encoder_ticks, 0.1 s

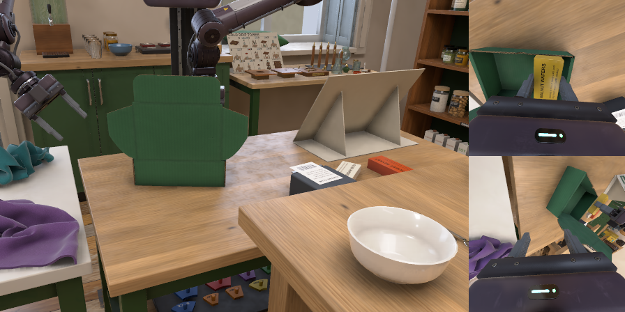R joints 59 58 -89 76 -44 33 76, 491 -239 169, 5 70 -71, -56 61 56, 70. L joints 69 29 -106 100 -67 -23 158, 366 88 126, 0 0 -100, 2 100 0, 48. Torso joints 901. Base. Camera 1432 162 484, -92 1 -38, 0 100 3
2718,2712,1031,2915,1548,2421,2915,70,2829,2378,840,3191,1291,1784,3848,48,901,0,0,2048

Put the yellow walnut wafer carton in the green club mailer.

2717,2712,1031,2916,1548,2421,2915,70,2819,2245,867,3073,1263,1802,3882,41,901,0,0,2048
